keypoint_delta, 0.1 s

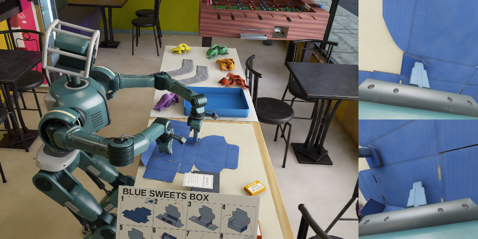R -19 937 1185, 16 93 33, -17 35 -92, 0. L 106 930 1282, -2 100 -7, -20 -7 -98, 0. Base. Camera 964, 2 54 84, 100 -3 0

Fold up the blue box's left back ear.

R500514502500500502498503494 L515482507509499491511501500 B500500500
